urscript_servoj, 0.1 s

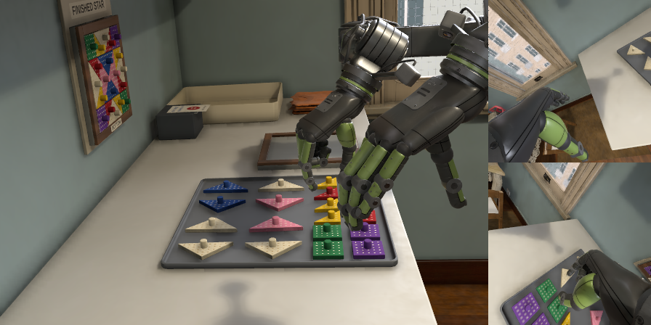R joints 90 17 -82 99 56 -84 70, 510 32 892, 0 0 -100, 98 20 0, 21, tips 15 21 124, 16 71 125, 6 43 74, -10 40 66, -21 39 60. L joints 69 59 -38 109 65 -97 35, 498 317 970, 0 0 -100, -100 0 0, 96, tips 15 12 123, 21 -106 124, 4 -106 125, -13 -107 122, -28 -104 102. Torso joints 287. Base. Camera 709 846 1223, -8 -94 -33, -99 11 -8
servoj([1.5754, 0.2906, -1.4392, 1.7248, 0.9854, -1.4732, 1.2195]) # right
rq_move(198) # right
set_thumb([0.015, 0.021, 0.124]) # right
set_index([0.016, 0.071, 0.125]) # right
set_middle([0.006, 0.043, 0.074]) # right
set_ring([-0.010, 0.040, 0.066]) # right
set_little([-0.021, 0.039, 0.060]) # right
servoj([1.2031, 1.0256, -0.6560, 1.8950, 1.1296, -1.6892, 0.6148]) # left
rq_move(0) # left
set_thumb([0.015, 0.012, 0.123]) # left
set_index([0.021, -0.106, 0.124]) # left
set_middle([0.004, -0.106, 0.125]) # left
set_ring([-0.013, -0.107, 0.122]) # left
set_little([-0.028, -0.104, 0.102]) # left
set_torso([0.287])
set_base([0.000, 0.000, 0.0000])

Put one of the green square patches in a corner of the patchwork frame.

servoj([1.5562, 0.2907, -1.4662, 1.7278, 0.9613, -1.4505, 1.2362]) # right
rq_move(211) # right
set_thumb([0.015, 0.023, 0.124]) # right
set_index([0.016, 0.067, 0.125]) # right
servoj([1.2076, 1.0241, -0.6558, 1.8930, 1.1308, -1.6928, 0.6140]) # left
set_torso([0.285])
